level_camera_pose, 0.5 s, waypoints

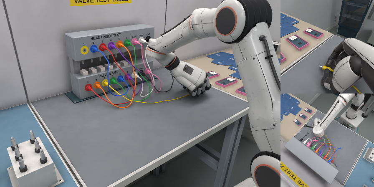R 266 457 934, 27 87 42, 84 0 -54, 0, tips 24 52 154, 26 80 156, 9 61 93, -14 58 84, -30 58 75. Base. Camera 1312, 1 45 89, 100 -1 0
R566614483527587542584500446000t500500500i500500500m500500500r500500500l500500500 B500500500

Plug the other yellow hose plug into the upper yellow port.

R566600477524588541585501448000t501502499i500498498m500503496r499502497l500501497
